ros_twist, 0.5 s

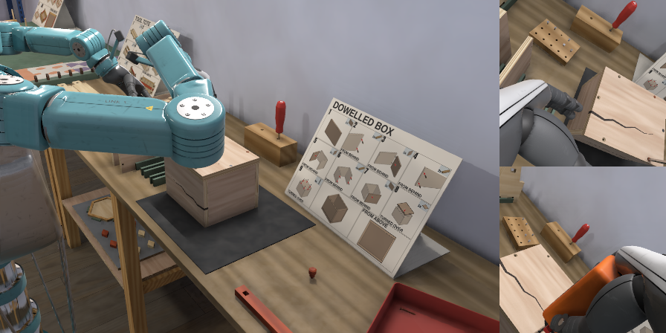R 460 -175 299, 4 6 -100, 99 12 5, 33, tips 27 22 124, 19 72 125, 4 68 124. L 458 28 254, -10 -89 -44, -71 -24 66, 96, tips 15 12 123, 21 -106 124, 4 -106 125. Base. Camera -186 -1031 739, 61 63 -48, 72 -69 1

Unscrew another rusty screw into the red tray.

right_twist: {linear: {x: -0.001, y: 0.000, z: 0.003}, angular: {x: 0.00, y: 0.00, z: 0.00}}
right_gripper: {position: 0.018}
right_thumb: {thumb_x: 0.000, thumb_y: 0.000, thumb_z: 0.000}
right_index: {index_x: 0.000, index_y: 0.000, index_z: 0.000}
right_middle: {middle_x: 0.000, middle_y: 0.000, middle_z: 0.000}
left_twist: {linear: {x: 0.000, y: 0.000, z: 0.000}, angular: {x: 0.00, y: 0.00, z: 0.00}}
left_gripper: {position: 0.096}
left_thumb: {thumb_x: 0.000, thumb_y: 0.000, thumb_z: 0.000}
left_index: {index_x: 0.000, index_y: 0.000, index_z: 0.000}
left_middle: {middle_x: 0.000, middle_y: 0.000, middle_z: 0.000}
cmd_vel: {linear: {x: 0.000, y: 0.000}, angular: {z: 0.000}}
